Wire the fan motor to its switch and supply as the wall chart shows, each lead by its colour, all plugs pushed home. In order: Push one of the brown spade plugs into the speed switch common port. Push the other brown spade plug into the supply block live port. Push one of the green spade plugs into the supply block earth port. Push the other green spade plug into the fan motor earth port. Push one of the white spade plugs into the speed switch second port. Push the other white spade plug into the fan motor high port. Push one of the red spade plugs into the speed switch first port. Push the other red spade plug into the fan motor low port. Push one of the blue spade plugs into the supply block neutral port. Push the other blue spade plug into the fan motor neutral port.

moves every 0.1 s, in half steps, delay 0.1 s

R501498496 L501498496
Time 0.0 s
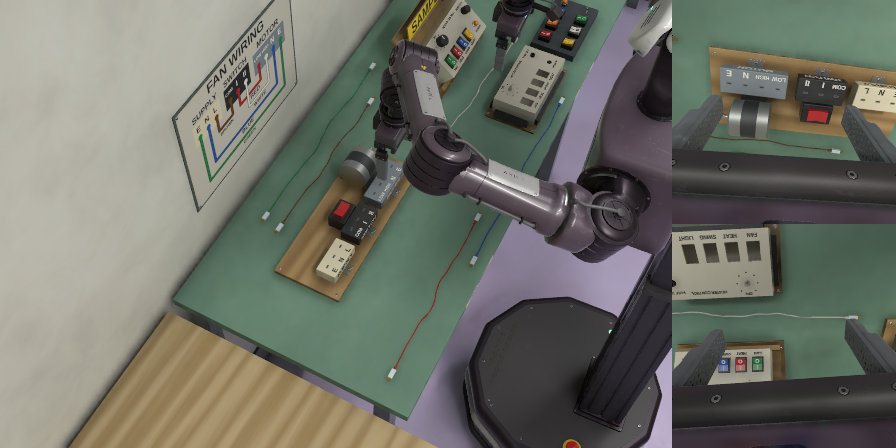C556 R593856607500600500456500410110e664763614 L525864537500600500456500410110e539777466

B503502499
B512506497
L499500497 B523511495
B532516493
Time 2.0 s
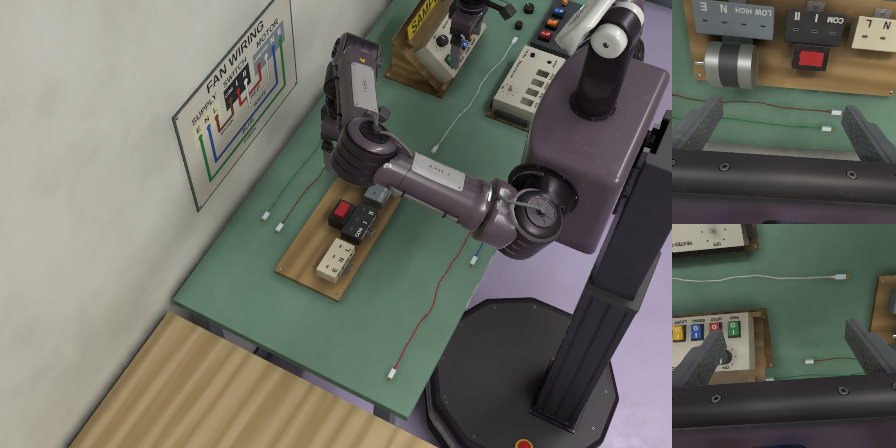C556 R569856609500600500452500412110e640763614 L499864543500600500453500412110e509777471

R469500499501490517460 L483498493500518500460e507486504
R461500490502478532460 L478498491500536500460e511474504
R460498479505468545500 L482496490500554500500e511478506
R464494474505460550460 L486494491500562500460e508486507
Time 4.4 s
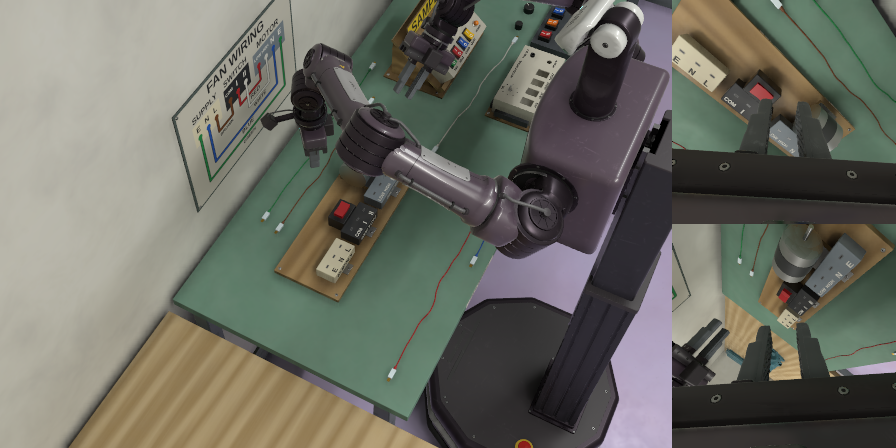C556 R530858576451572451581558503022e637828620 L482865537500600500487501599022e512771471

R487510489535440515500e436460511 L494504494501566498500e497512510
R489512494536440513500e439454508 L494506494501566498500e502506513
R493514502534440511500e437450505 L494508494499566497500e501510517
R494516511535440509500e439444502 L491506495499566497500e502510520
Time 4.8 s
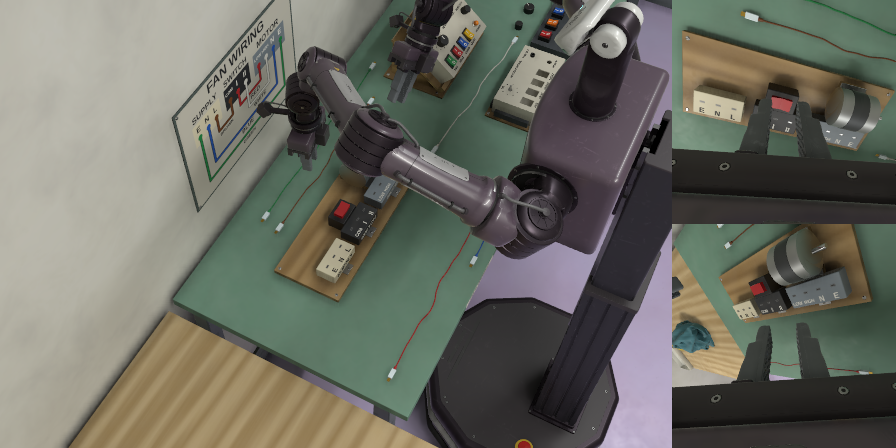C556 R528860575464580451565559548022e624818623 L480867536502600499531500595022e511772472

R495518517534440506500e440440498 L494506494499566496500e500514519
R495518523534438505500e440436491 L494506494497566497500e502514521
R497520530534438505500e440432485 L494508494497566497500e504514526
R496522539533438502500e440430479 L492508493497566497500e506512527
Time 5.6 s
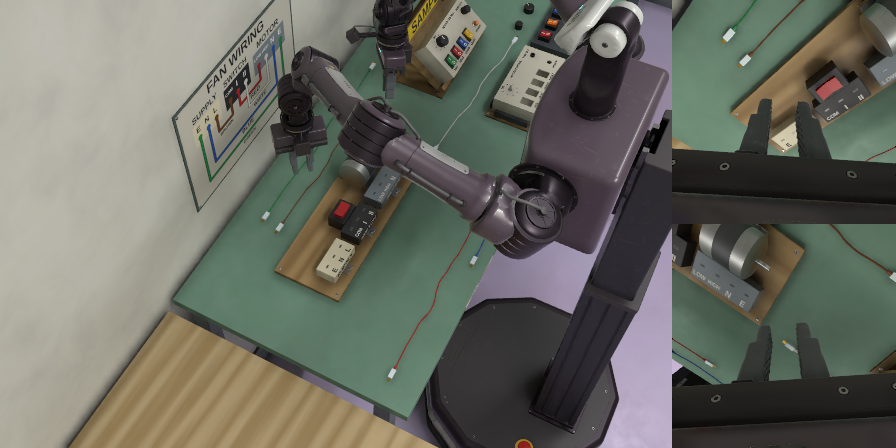C556 R524871591499598480480519596022e599789617 L476871535502600490599500517022e513775480

R490530564530440491500e431472447 L492512493494566500500e507512525
R488534563529442488500 L491514495491566501500e506516521
R486536565528444486500 L488520492489562503500e504524522
R482538564526444483500 L478538489481546507500e511538543
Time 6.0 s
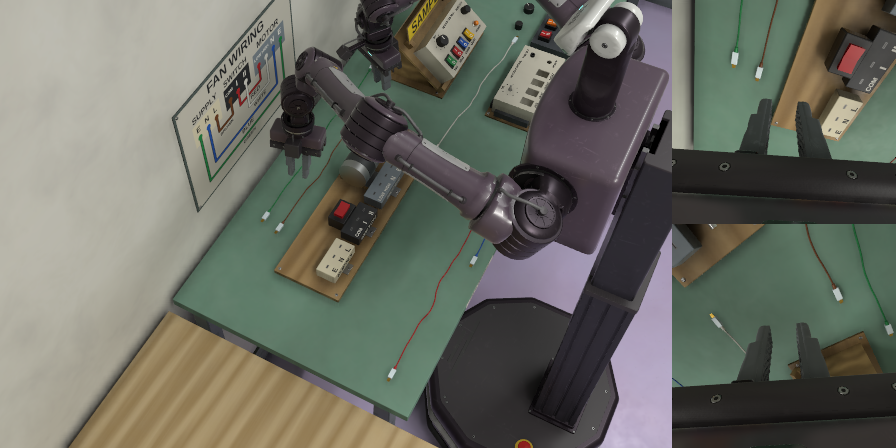C556 R521878605511599504440503580022e585781606 L473874534495599485594500467022e514777483

R479538559526446483500e436534444 L467552485477528512500e519556565
R479538548521456486500 L466554487479514512500e521568561
R480536536516468490500 L470550488484504510500e517576547
R482526517510482495500 L478538489e511562531
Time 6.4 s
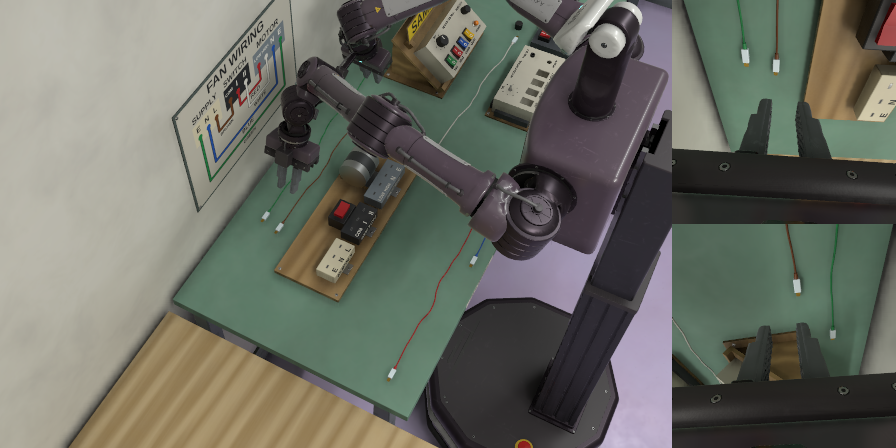C556 R516887618517595526416501554022e572787595 L466886532484595472586500450022e517787493

R487518502 L488524490e504544514
R495508496 L496508492
L502502494
R505500497
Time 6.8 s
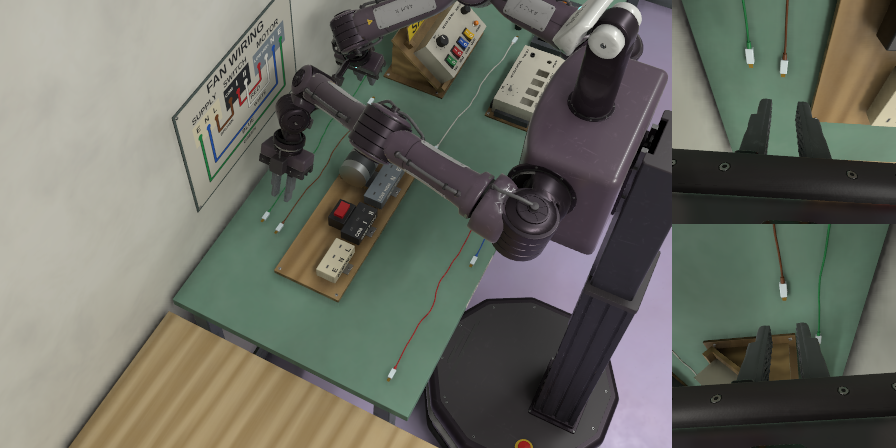C556 R513890620517594530413500549022e568791591 L463890531483594470587500450022e517795496

hold
hold
hold
L504498493
R506496495 L505498491
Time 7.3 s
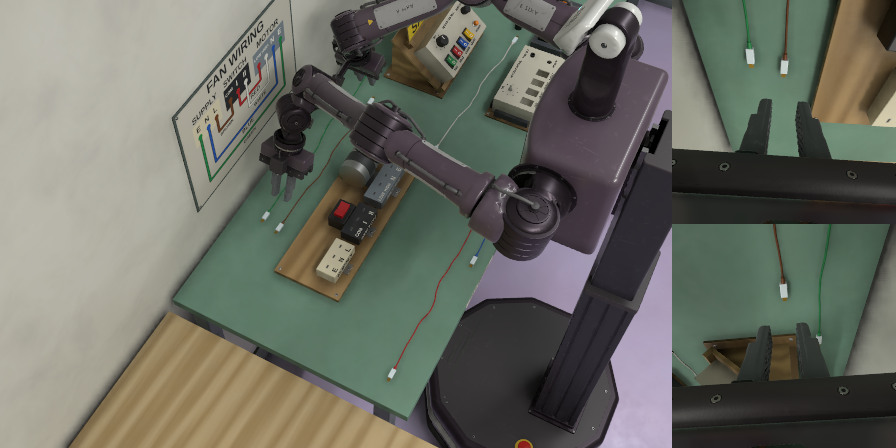C556 R513890620517594530413500549022e568791591 L463890531483594470587500450022e517795496

L505498491
hold
hold
L503498497
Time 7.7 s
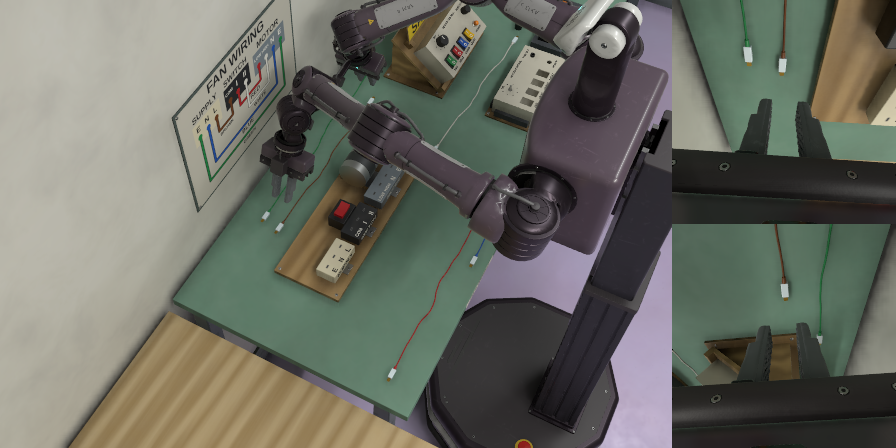C556 R513890619517594530413500549022e568791591 L463890530483594470587500450022e517795495

R504504499 L503504497
R504518499e495528494 L503518497e506530508
R503534499e495546494 L503534497e504548508
R503544497e494554494 L504544495e506554508
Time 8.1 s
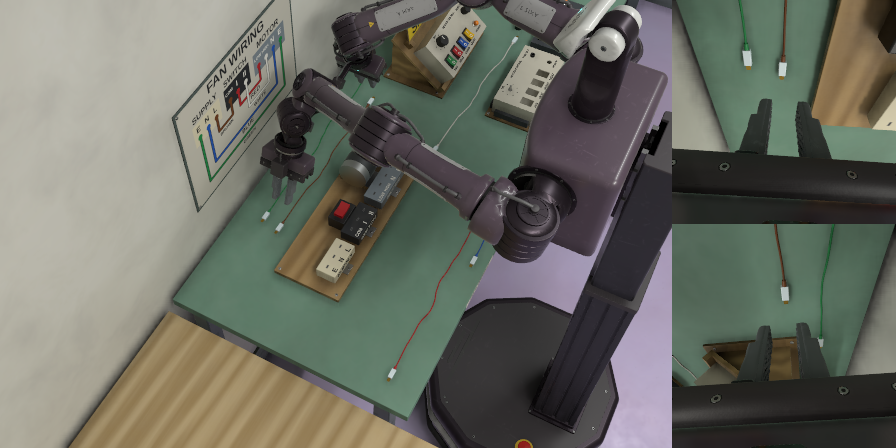C556 R514894619517594530413500549022e568793591 L463894531483594470587500450022e517796496

R503544499e492550491 L502544494e506552508
R503540499e494548492 L503540497e506552508
R503528497e497542495 L503530497e505546506
L504512495e501528503
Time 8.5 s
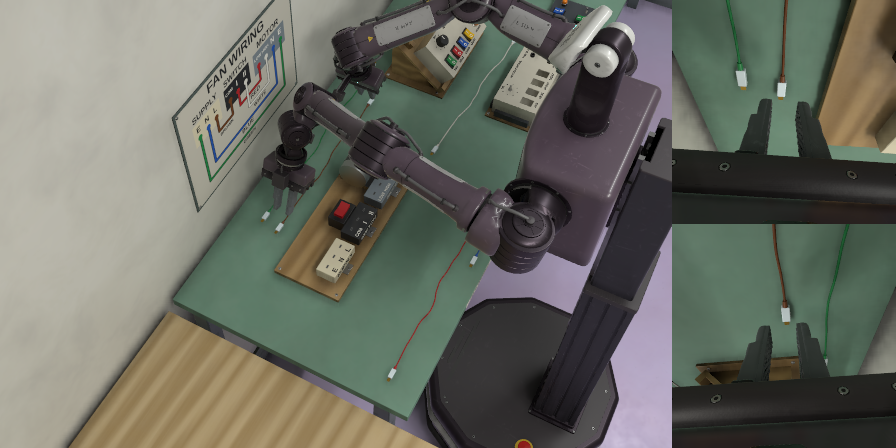C556 R513903619517594530413500549022e568803591 L463903531483594470587500450022e517806496

hold
hold
hold
hold
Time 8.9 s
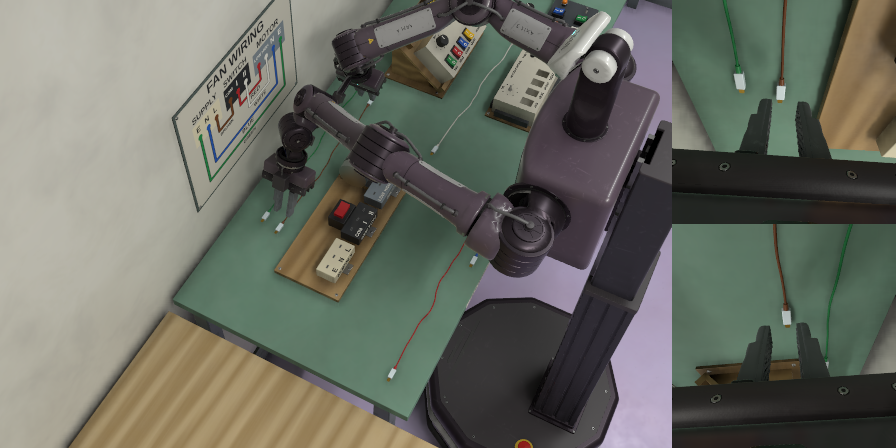C556 R513904619517594530413500549022e568805591 L463904530483594470587500450022e517808495

R503512503 L501510496
R504524508 L498522493
R505530510 L496530492
R507532511e499540504 L495532490500498500500e507548513
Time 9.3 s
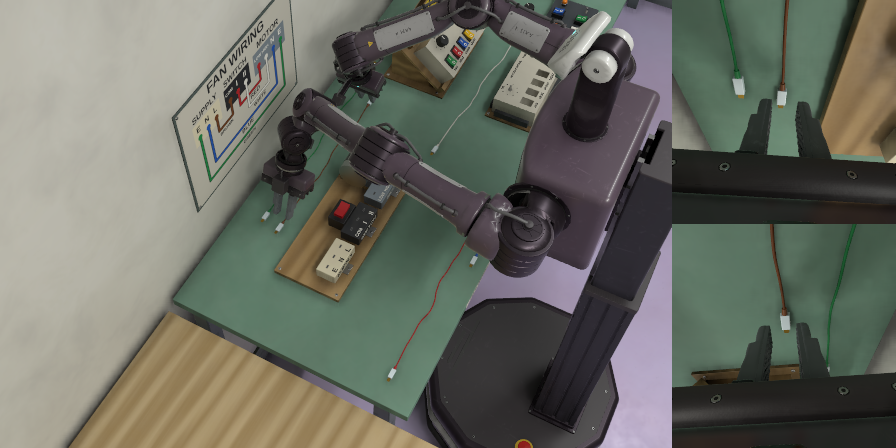C556 R514908621517594530413500549022e568807591 L463908530483594470587500450022e517811496

R508532509 L497530489e505546510
R508526507 L497526489e506534508
R507518504501500503500 L499518489e507526504
R506514502 L501512490
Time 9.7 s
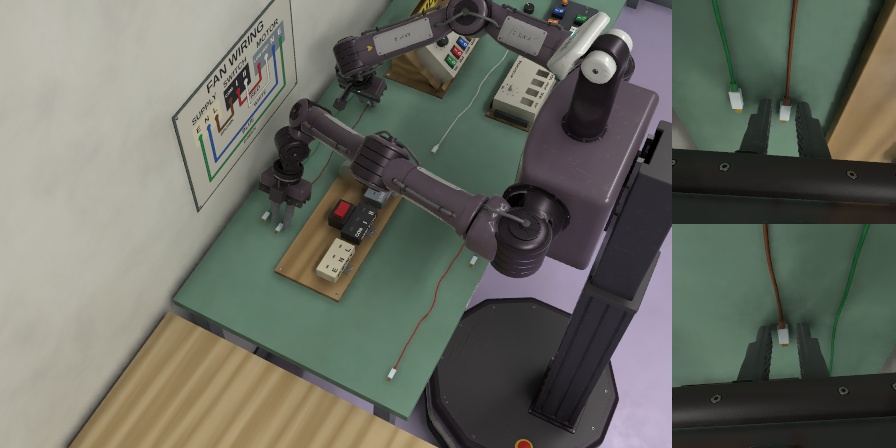C556 R514914623517594530413500549022e568813592 L461914529483594470587500451022e517817497

R504506501 L502506492
hold
hold
R504504499500500500478 L504504493500500500478
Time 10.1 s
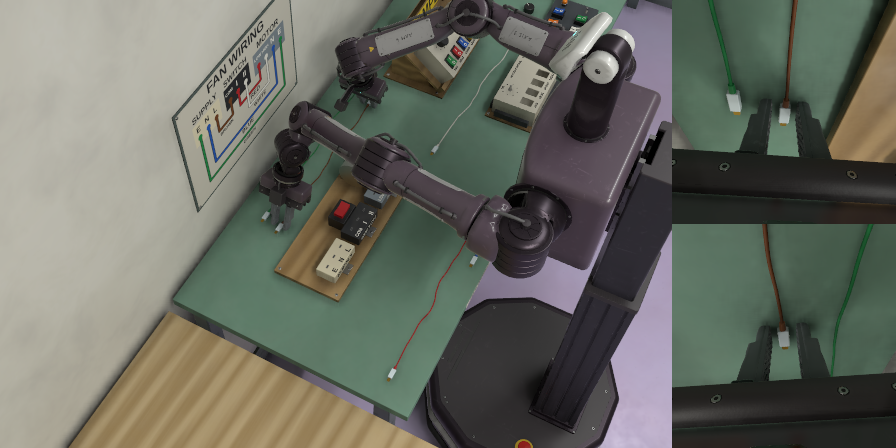C556 R515915623516594530413499549022e568814592 L461915528483594470587500451022e518819497

hold
hold
hold
hold
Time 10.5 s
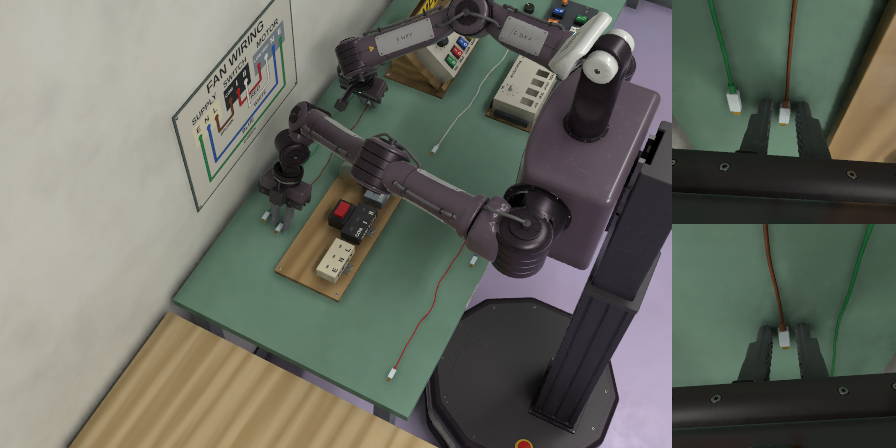C556 R515915623516594530413499549022e568814592 L461915528483594471587500451021e517818496

hold
hold
hold
L501504496
hold
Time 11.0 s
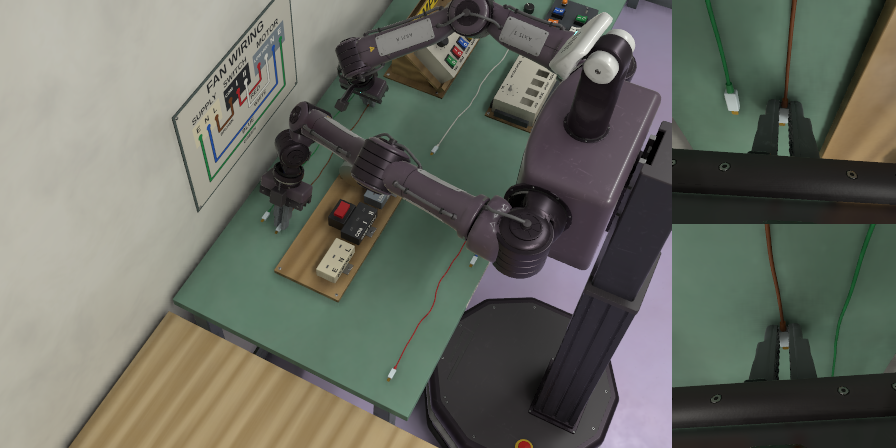C556 R515915623516594530413500549009e568814592 L461915528483594470587500451008e517819496

hold
R501488496e499506497 L504484495
R501470492500502500500 L504464495503500499500
R503446484492510506500 L504446499521500486500
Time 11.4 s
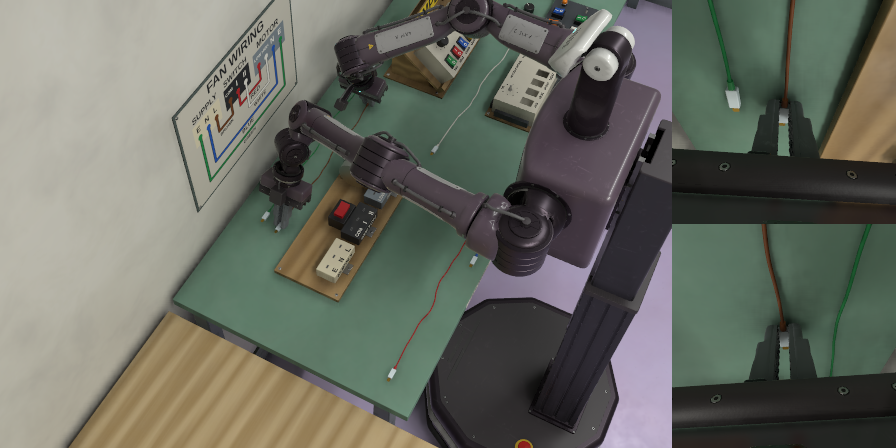C556 R514913623516594530413500550009e569814593 L461913528483594470587500450008e517817496

R503428476484518512500 L507438504540500473500e452452413
R503420476476528516500e535460534 L503434509553500466500
R504426474473532519500 L504442514558500464500
R502434473474534521500 L503446518561498467500
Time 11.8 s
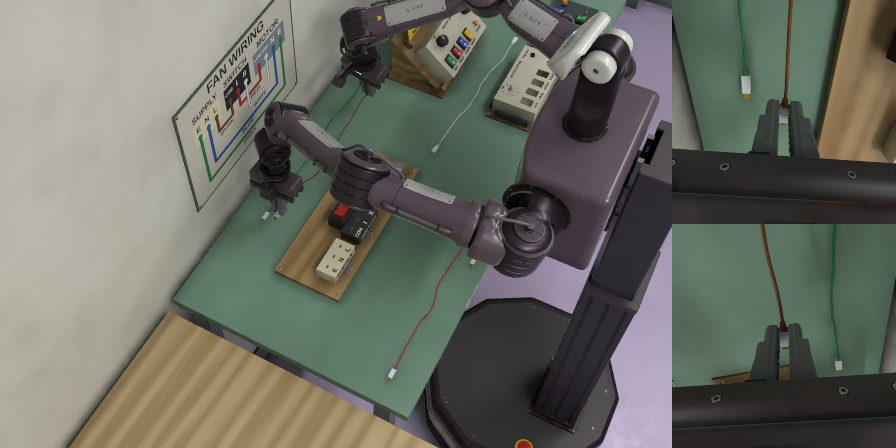C556 R514899619510598515422499563009e575805600 L461900530503600501587498450008e508806478

R505444470473536525500 L505450516562498469500
R507452464475536528500 L510454516563496472500
R511458459476538530500 L515456513565490472500
R512466456480538531500 L518462508566482477500
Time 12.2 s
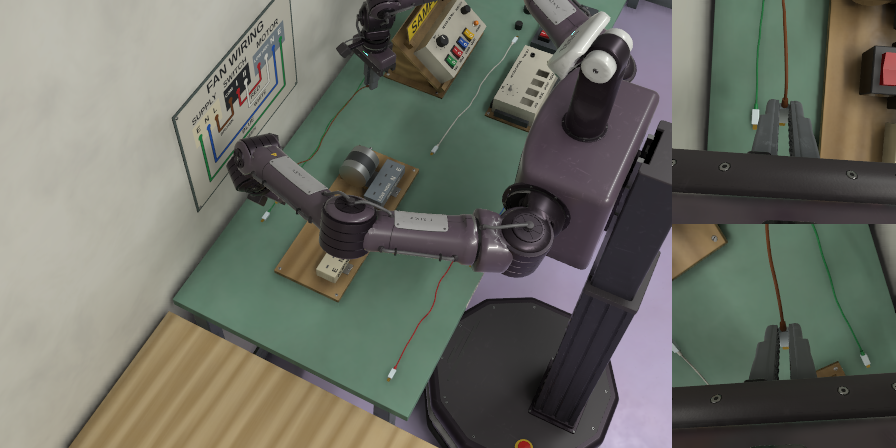C556 R515888613495600497440499580009e591800612 L462891534522589540587501451008e502808455

R511472453481536534500 L522466503563476480500
R512480449485536535500 L525470500560470483500
R512484449487538536500 L526474496559464487500
R514490450489538536500 L530478493555460492500
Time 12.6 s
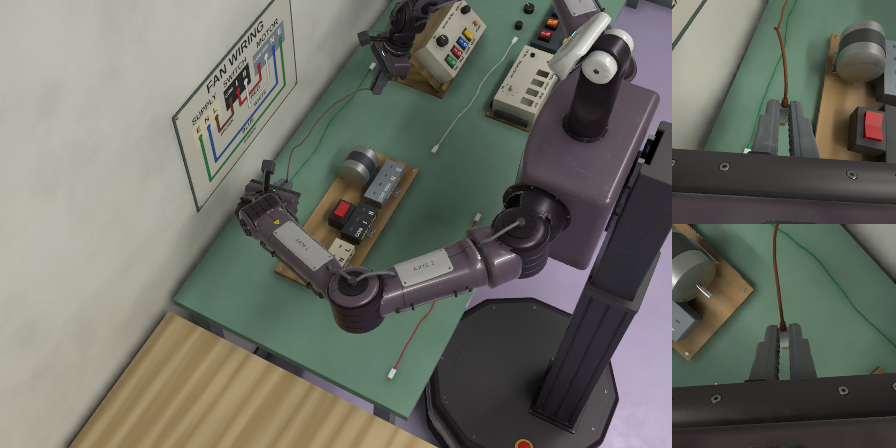C556 R517881601464593489469499595009e613805622 L467883535520553583596506472008e506823427

R514492450490536537500 L533482489550456495500
R514494450494534538500 L538486487544452499500
R514496450497534537500 L542490480539448502500
R514496450499534535500 L546492473529442501500
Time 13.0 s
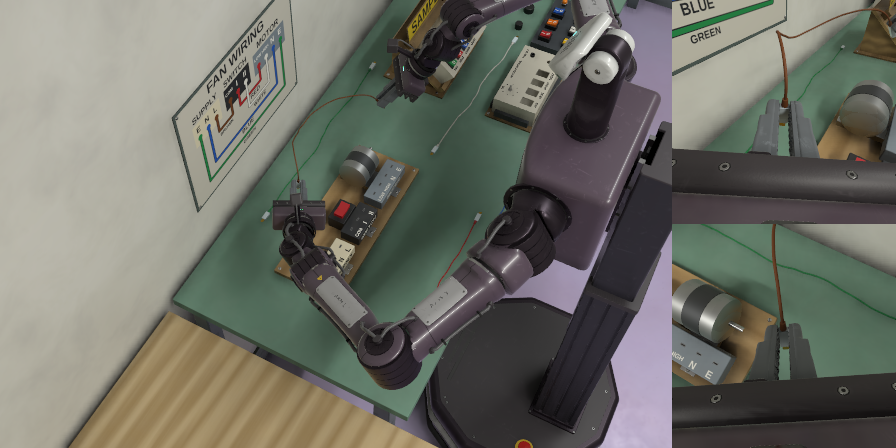C556 R520880590437578498497500600009e628812625 L474879533490520597599508509008e519834407

R511496451502532532500 L548496467518438497500
R511496453505530531500 L551498459506438494500
R510496455506528529500e461518498 L553500452499438491500
R511496453506526527500e444514497 L557504445493440487500
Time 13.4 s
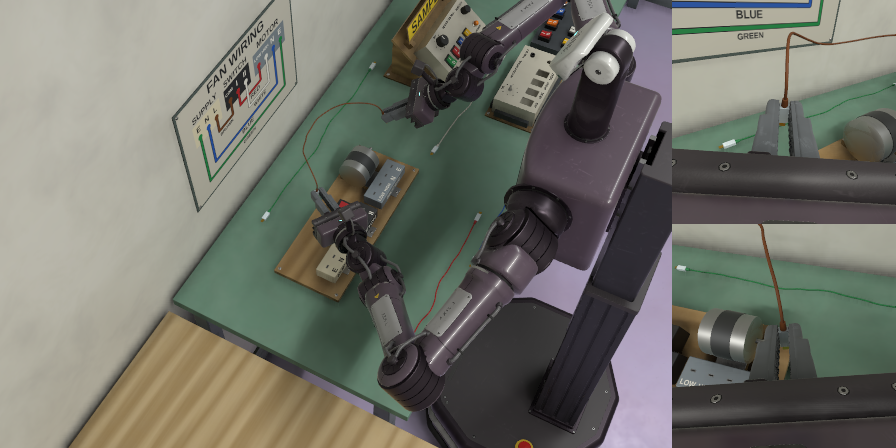C556 R522879579422560517521500598009e629817625 L485878524447512584585503553008e528838398

R511496451507524525500 L557510440491444482500e509552519
R515496452508524521500 L547530437486450479500
R514496456510524520500 L535550442484456478500
R512500456509520518500e378486449 L518566462486470483500
